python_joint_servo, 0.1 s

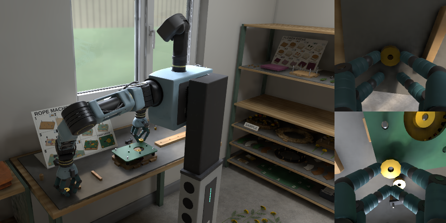R joints 83 33 -115 113 -108 66 -164, 365 -92 79, 0 0 -100, 36 93 0, 22, tips 19 -18 130, 19 20 131, -19 6 126, -19 -5 126. L joints 75 90 -118 109 -107 50 -65, 308 436 26, 0 0 -100, -3 -100 0, 24, tips 18 20 131, 19 -20 131, -19 -17 130, -19 18 130. Torso joints 762. Base. Camera -686 1075 820, 56 -76 -34, -79 -61 4
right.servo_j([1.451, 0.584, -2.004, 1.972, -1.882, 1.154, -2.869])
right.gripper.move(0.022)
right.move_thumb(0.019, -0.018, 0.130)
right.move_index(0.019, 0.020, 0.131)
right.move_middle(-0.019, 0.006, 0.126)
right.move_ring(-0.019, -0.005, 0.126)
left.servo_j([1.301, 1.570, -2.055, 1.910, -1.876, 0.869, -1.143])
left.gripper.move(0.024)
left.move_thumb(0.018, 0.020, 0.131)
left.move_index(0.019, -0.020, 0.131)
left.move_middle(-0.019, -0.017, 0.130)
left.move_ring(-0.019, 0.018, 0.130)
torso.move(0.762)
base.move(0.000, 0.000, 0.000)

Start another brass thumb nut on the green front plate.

right.gripper.move(0.007)
right.move_thumb(0.019, -0.001, 0.124)
right.move_index(0.019, -0.007, 0.119)
right.move_middle(-0.019, -0.004, 0.121)
right.move_ring(-0.019, 0.005, 0.121)
left.servo_j([1.304, 1.573, -2.051, 1.915, -1.874, 0.877, -1.144])
left.gripper.move(0.007)
left.move_thumb(0.018, 0.004, 0.124)
left.move_index(0.019, 0.004, 0.120)
left.move_middle(-0.019, 0.003, 0.120)
left.move_ring(-0.019, -0.003, 0.120)
